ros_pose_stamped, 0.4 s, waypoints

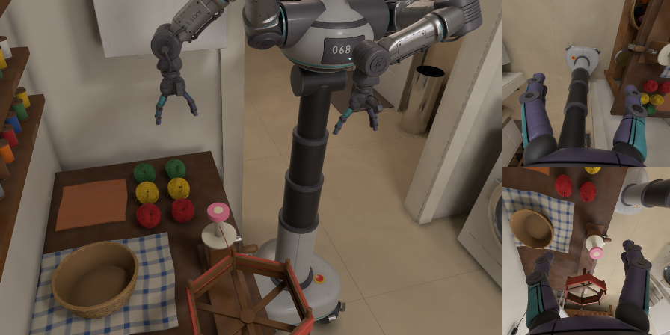R 155 -428 1187, 1 1 -100, -27 96 1, 77, tips 0 -44 98, 8 45 98, -8 45 98. L 275 -26 1167, 0 0 -100, 0 -100 0, 83, tips 0 50 96, 8 -49 97, -8 -49 97. Camera 969 -490 1665, -75 23 -62, 27 96 3
right_pose: {position: {x: 0.1546, y: -0.4276, z: 1.1869}, orientation: {x: -0.136, y: 0.991, z: 0.005, w: 0.006}}
right_gripper: {position: 0.0773}
right_thumb: {thumb_x: 0.0000, thumb_y: -0.0437, thumb_z: 0.0977}
right_index: {index_x: 0.0076, index_y: 0.0449, index_z: 0.0981}
right_middle: {middle_x: -0.0076, middle_y: 0.0449, middle_z: 0.0981}
left_pose: {position: {x: 0.2751, y: -0.0256, z: 1.1668}, orientation: {x: -1.000, y: -0.001, z: 0.000, w: 0.000}}
left_gripper: {position: 0.0832}
left_thumb: {thumb_x: 0.0000, thumb_y: 0.0500, thumb_z: 0.0960}
left_index: {index_x: 0.0076, index_y: -0.0493, index_z: 0.0967}
left_middle: {middle_x: -0.0076, middle_y: -0.0493, middle_z: 0.0967}

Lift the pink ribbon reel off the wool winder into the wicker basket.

right_pose: {position: {x: 0.2041, y: -0.3999, z: 1.1869}, orientation: {x: -0.276, y: 0.961, z: 0.009, w: 0.017}}
right_gripper: {position: 0.0689}
right_thumb: {thumb_x: 0.0000, thumb_y: -0.0454, thumb_z: 0.0965}
right_index: {index_x: 0.0076, index_y: 0.0441, index_z: 0.0972}
right_middle: {middle_x: -0.0076, middle_y: 0.0441, middle_z: 0.0972}
left_pose: {position: {x: 0.2748, y: -0.0255, z: 1.1671}, orientation: {x: -1.000, y: -0.001, z: 0.000, w: 0.000}}
